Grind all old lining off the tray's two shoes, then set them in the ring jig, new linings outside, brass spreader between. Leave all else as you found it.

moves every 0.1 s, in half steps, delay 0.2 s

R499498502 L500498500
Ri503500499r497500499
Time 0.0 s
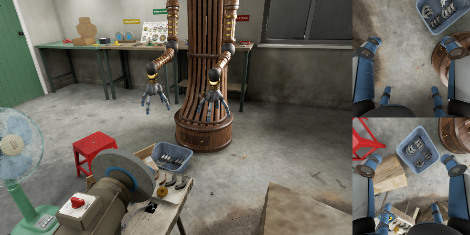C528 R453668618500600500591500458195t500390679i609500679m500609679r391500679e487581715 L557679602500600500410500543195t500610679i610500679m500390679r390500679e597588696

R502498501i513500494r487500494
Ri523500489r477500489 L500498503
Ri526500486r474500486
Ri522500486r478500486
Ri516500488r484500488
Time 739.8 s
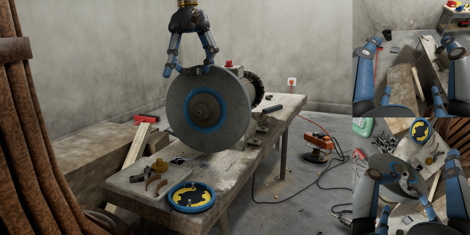C517 R515529465502600499422502563076t500452677i624500674m499548677r384500677e506462364 L367433559564550558572434477195t500610679i610500679m500390679r390500679e283465449

hold
hold
hold
hold
hold
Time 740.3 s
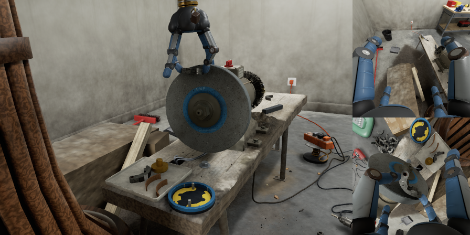C517 R515529465502600499422502563076t500452677i624500674m499548677r384500677e506462364 L367433559564550558572434477195t500610679i610500679m500390679r390500679e283465449

Rm501464485
hold
hold
hold
hold
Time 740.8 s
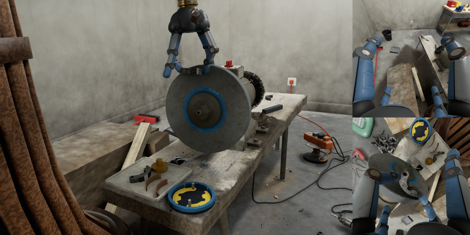C517 R515529465502600499422502563076t500452677i624500674m499548678r384500677e506462364 L367433559564550558572434477195t500610679i610500679m500390679r390500679e283465449

hold
hold
hold
hold
hold
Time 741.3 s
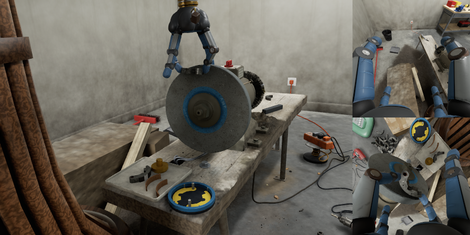C517 R515529465502600499422502563076t500452677i624500674m499548678r384500677e506462364 L367433559564550558572434477195t500610679i610500679m500390679r390500679e283465449

hold
hold
hold
hold
hold
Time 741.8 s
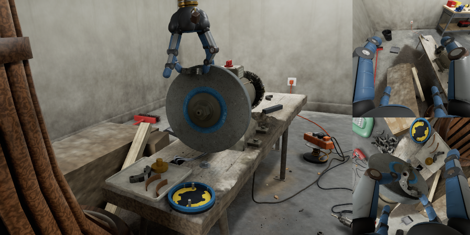C517 R515529465502600499422502563076t500452677i624500674m499548678r384500677e506462364 L367433559564550558572434477195t500610679i610500679m500390679r390500679e283465449

hold
hold
hold
hold
hold
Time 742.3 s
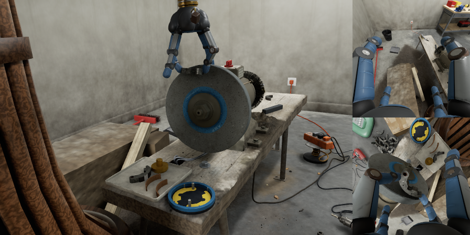C517 R515529465502600499422502563076t500452677i624500674m499548678r384500677e506462364 L367433559564550558572434477195t500610679i610500679m500390679r390500679e283465449

hold
hold
hold
hold
hold
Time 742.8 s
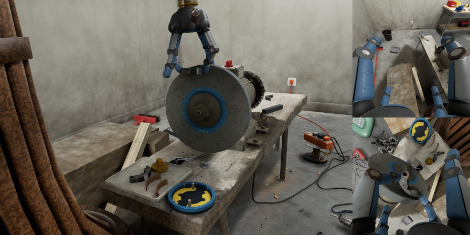C517 R515529465502600499422502563076t500452677i624500674m499548678r384500677e506462364 L367433559564550558572434477195t500610679i610500679m500390679r390500679e283465449

hold
hold
hold
hold
hold
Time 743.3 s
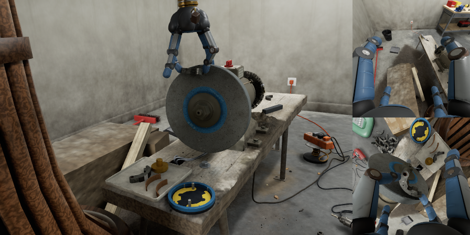C517 R515529465502600499422502563076t500452677i624500674m499548678r384500677e506462364 L367433559564550558572434477195t500610679i610500679m500390679r390500679e283465449

hold
hold
hold
hold
hold
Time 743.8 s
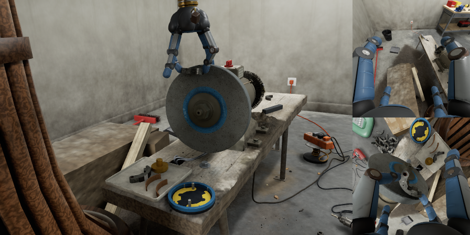C517 R515529465502600499422502563076t500452677i624500674m499548678r384500677e506462364 L367433559564550558572434477195t500610679i610500679m500390679r390500679e283465449

hold
hold
hold
hold
hold
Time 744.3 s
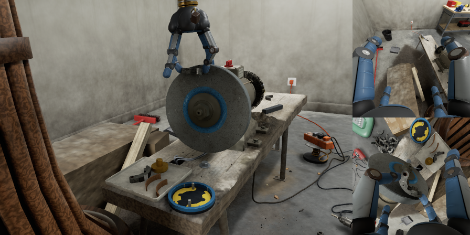C517 R515529465502600499422502563076t500452677i624500674m499548678r384500677e506462364 L367433559564550558572434477195t500610679i610500679m500390679r390500679e283465449

hold
hold
hold
hold
hold
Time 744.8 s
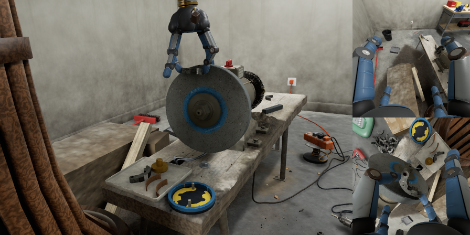C517 R515529465502600499422502563076t500452677i624500674m499548678r384500677e506462364 L367433559564550558572434477195t500610679i610500679m500390679r390500679e283465449

hold
hold
hold
hold
hold
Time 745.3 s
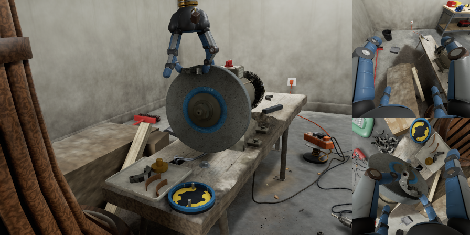C517 R515529465502600499422502563076t500452677i624500674m499548678r384500677e506462364 L367433559564550558572434477195t500610679i610500679m500390679r390500679e283465449

hold
hold
hold
hold
hold
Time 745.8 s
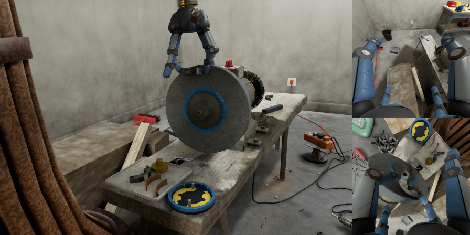C517 R515529465502600499422502563076t500452677i624500674m499548678r384500677e506462364 L367433559564550558572434477195t500610679i610500679m500390679r390500679e283465449

hold
hold
hold
hold
hold
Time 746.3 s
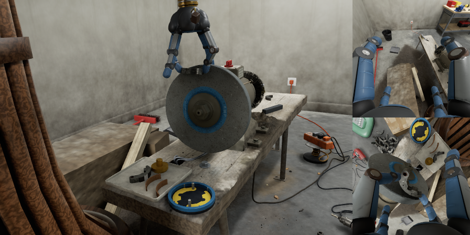C517 R515529465502600499422502563076t500452677i624500674m499548678r384500677e506462364 L367433559564550558572434477195t500610679i610500679m500390679r390500679e283465449

hold
hold
hold
hold
R493476492
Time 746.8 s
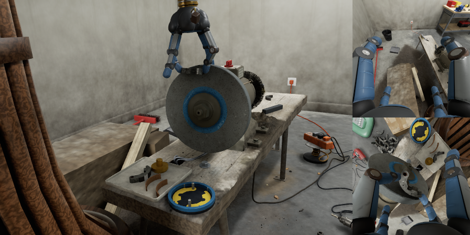C517 R515529465502600499422502563076t500452677i624500674m499548678r384500677e506462364 L367433559564550558572434477195t500610679i610500679m500390679r390500679e283465449

R485454476500498500500
R472454450500492500500
R459468426499484502500
R449480409498478504500
R443494402498472504500
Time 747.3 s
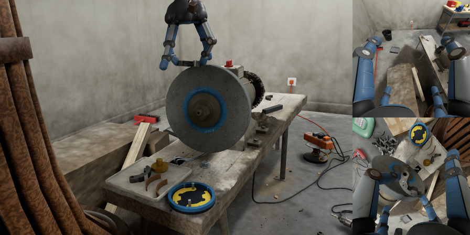C517 R509520455502600500418502558076t500452677i624500674m499548678r384500677e506456353 L367433559564550558571434477195t500610679i610500679m500390679r390500679e283465449

R436520414498462504500
R430546436498450504500e502440437
R435574475498440504500e504478482
R441594509499434502500e526504525
R445604525499432502500
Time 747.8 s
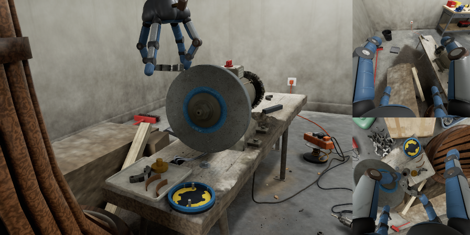C517 R494525435501600500404501526076t500452677i624500674m500548678r384500677e507442336 L367432559564550558571434477195t500610679i610500679m500390679r390500679e283465449

R447604529500434500500
R447602531500434500500
R447602531500434500500
R447602531500434500500
R447602531500436500500
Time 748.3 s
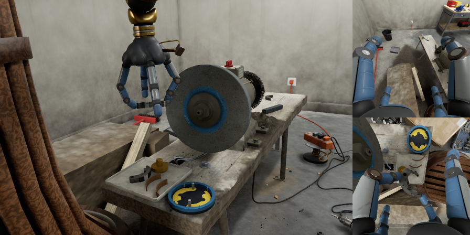C517 R479554442500600500407500464076t500452677i623500674m500548678r384500677e519450357 L367433559564550558572434477195t500610679i610500679m500390679r390500679e283465449

R447602531502436501500
R449602530502436501500
R452604529500438500500
R456602529500444500500
R473588525502462501500
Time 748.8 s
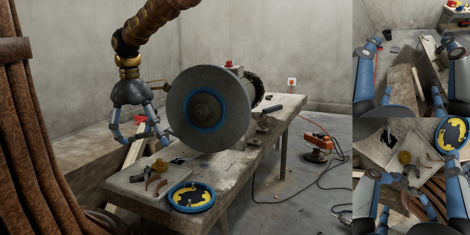C517 R465582450500600500446500416076t500452677i623500674m500548678r384500677e519461384 L367433559564550558572434477195t500610679i610500679m500390679r390500679e283465449

R492574518502484501500
R501558512502496501500
R503544508
R502534505
R499526502
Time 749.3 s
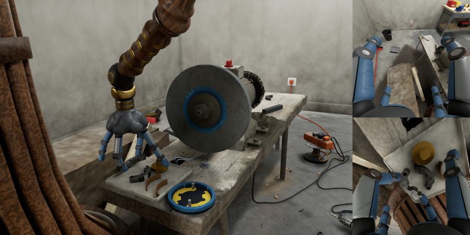C517 R461603455500600500468500405076t500452677i623500674m499548678r384500677e512467396 L367433559564550558572434477195t500610679i610500679m500390679r390500679e283465449

R500514500
hold
hold
hold
hold
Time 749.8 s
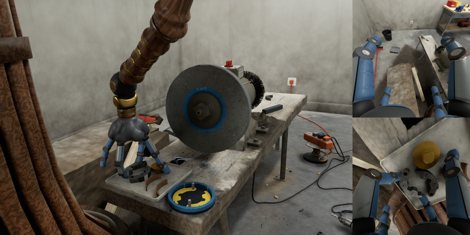C517 R461608455500600500467500406076t500452677i623500674m499548678r384500677e510468396 L367433559564550558572434477195t500610679i610500679m500390679r390500679e283465449

hold
hold
hold
hold
R499504502t500513496i503500498m501481494
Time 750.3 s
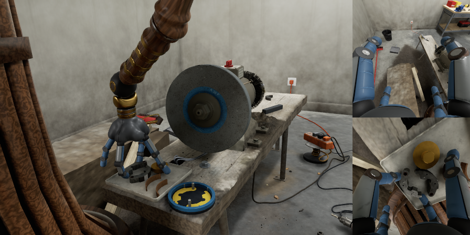C517 R461608455500600500467500406076t500452677i623500674m499548678r384500677e510468396 L367433559564550558572434477195t500610679i610500679m500390679r390500679e283465449

R499506502t500501500i501500500m500499500
Rt500499500m500501500
Rt500498500i501500499m500501500
Rt500498500m500501500
Rt500497500m500502500r498500499
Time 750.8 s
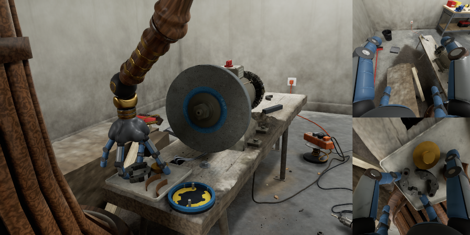C517 R461608455500600500467500406080t500450678i623500675m500550678r384500677e510469396 L367433559564550558572434477195t500610679i610500679m500390679r390500679e283465449

Rt500491500i512500492m500510500r485500492
Rt500489501i515500490m500512500r483500491
Ri518500487r483500490
Ri512500491r485500490
Ri508500493r487500490
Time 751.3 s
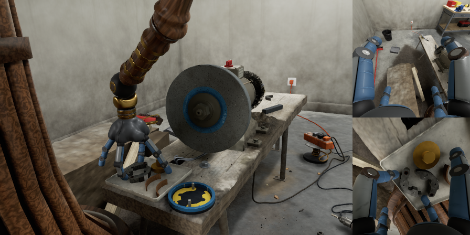C517 R461608455500600500467500406100t500440678i634500667m500560678r371500670e510469396 L367433559564550558572434477195t500610679i610500679m500390679r390500679e283465449

Rt500499500i505500496r490500492
Ri503500497r494500495
hold
hold
hold
